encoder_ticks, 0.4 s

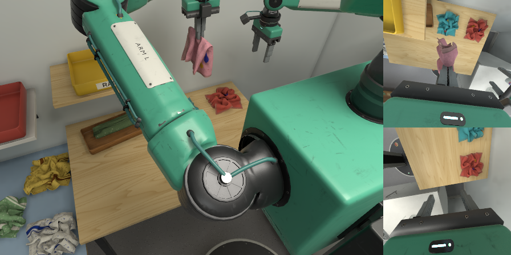R joints 100 44 -97 103 96 -88 -32, 587 -212 399, 1 0 -100, 100 0 1, 68. L joints 113 15 -104 78 113 -88 60, 640 20 495, 0 0 -100, 0 -100 -1, 2. Torso joints 904. Base. Camera -93 360 921, 62 -26 -74, -39 -92 1
3189,2551,946,3219,3145,1044,1683,68,3336,2213,864,2932,3339,1050,2731,2,904,0,0,2048

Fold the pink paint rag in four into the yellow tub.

3189,2551,945,3219,3144,1044,1683,68,3326,2198,857,2828,3337,1027,2649,0,905,0,0,2048
